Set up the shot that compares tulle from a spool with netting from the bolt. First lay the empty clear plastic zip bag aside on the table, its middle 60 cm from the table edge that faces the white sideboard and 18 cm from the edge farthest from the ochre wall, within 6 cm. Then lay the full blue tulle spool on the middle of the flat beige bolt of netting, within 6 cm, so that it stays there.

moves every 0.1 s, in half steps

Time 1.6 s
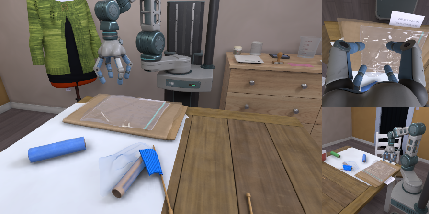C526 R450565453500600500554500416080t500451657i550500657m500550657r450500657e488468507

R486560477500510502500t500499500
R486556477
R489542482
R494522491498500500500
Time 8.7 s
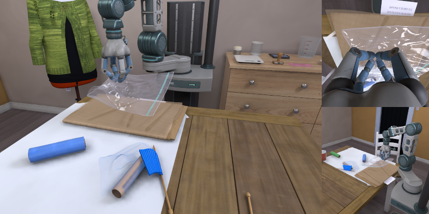C526 R458562442500600500552500415007t500486654i513500654m500513654r485500652e489468501

R566502460
R581504452498500499500
R589504446498500499500
R593504443
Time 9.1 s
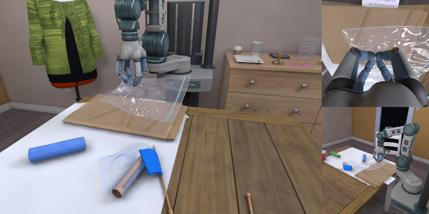C526 R476562432500600499552499415007t500486654i513500654m500513654r485500652e494468497

R593502443498500499500
R593504443
R593504443496498499500
R593504443496498499500
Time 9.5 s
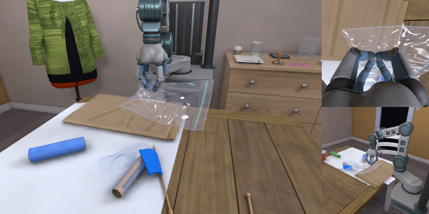C526 R496563420501600497552497415007t500486654i513500654m500513654r485500652e499468489

R593502445
R593502443498500499500
R593504443496500499500
R593504443
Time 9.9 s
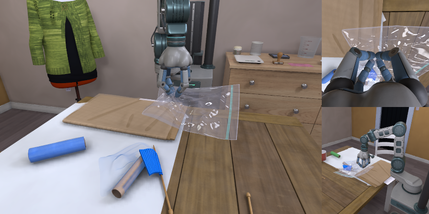C526 R516564409501600495552495415007t500486654i513500654m500513654r485500652e507469479

R593502445498500499500
R593504445498500499500
R591504444495498497500
R591504444
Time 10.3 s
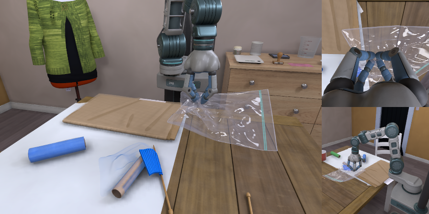C526 R536565397502600494553493415007t500486654i513500654m500513654r485500652e517471467

R593502443496500499500
R593502443
R593504445496500499500
R589508446
